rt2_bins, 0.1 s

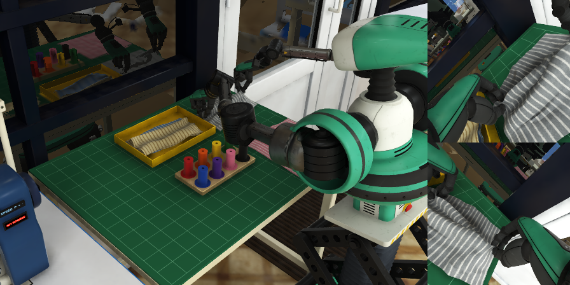R 718 -210 861, 4 1 -100, 97 25 4, 0, tips 14 41 123, 23 53 125, 6 53 124, -10 43 56, -22 42 51. L 719 -17 819, 2 0 -100, -100 8 -2, 0, tips 16 -42 123, 25 -53 125, 7 -53 124, -10 -43 56, -22 -42 51. Base. Camera -414 1041 1764, 59 -58 -57, -68 -73 4

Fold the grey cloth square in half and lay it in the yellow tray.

0 128 128 128 128 128 128 255 128 128 128 128 128 128 128 128 128 128 128 128 128 128 128 128 128 129 128 128 128 255 127 128 129 128 128 128 128 128 128 128 128 128 128 128 128 128 128 128
